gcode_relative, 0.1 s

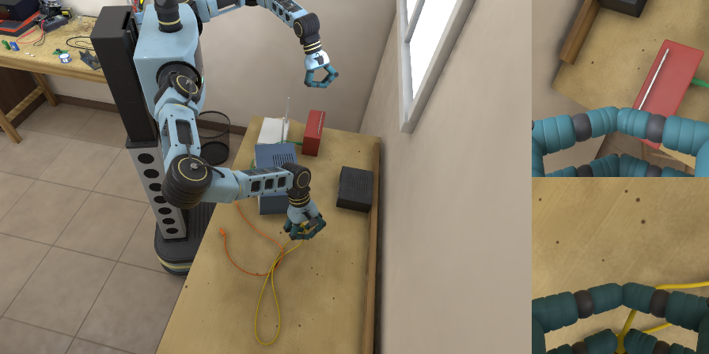R 412 -483 48, 21 -31 -93, -95 -27 -12, 0, tips 19 -5 110, 19 7 111, -19 10 109, -19 -10 109. L 544 6 219, 30 -42 -85, -95 -11 -28, 0, tips 19 3 108, 19 -6 109, -19 -5 107, -19 4 107. Base. Camera 213 -986 946, 8 64 -77, 99 -11 2

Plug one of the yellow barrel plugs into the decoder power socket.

T1 G91 G1 X4.4 Y-0.2 Z5.8 A2.2 B-1.2 C-2.8 S0.1
